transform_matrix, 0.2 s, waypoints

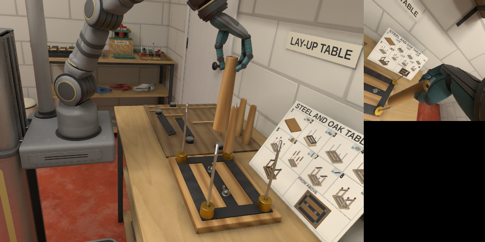R 414 -351 444, 2 -3 -100, 94 -34 3, 20, tips 13 23 104, 21 56 105, 4 55 105. Base. Camera 117 -916 571, 30 87 -40, 95 -29 9
matrix: 0.341 0.940 0.022 0.414 0.940 -0.340 -0.030 -0.351 -0.021 0.031 -0.999 0.444; gripper: 0.020; thumb: 0.013 0.023 0.104; index: 0.021 0.056 0.105; middle: 0.004 0.055 0.105
base: 0.000 0.000 0.000

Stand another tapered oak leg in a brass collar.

matrix: 0.374 0.927 0.018 0.403 0.927 -0.373 -0.036 -0.369 -0.027 0.030 -0.999 0.441; gripper: 0.005; thumb: 0.015 0.043 0.097; index: 0.019 0.046 0.102; middle: 0.005 0.046 0.102
